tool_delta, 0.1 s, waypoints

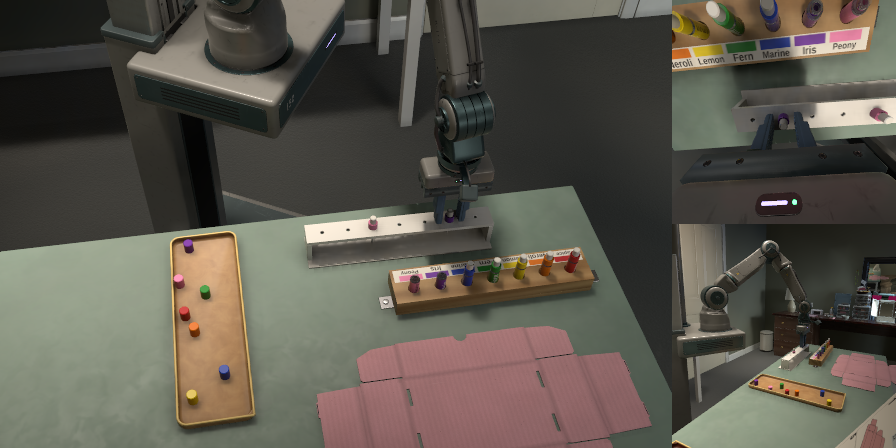R 196 1026 905, 0 100 0, -99 0 -15, 28. Base. Camera 1091, 0 76 65, 100 0 0

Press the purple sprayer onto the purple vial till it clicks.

R500500499501500500500 B500500501
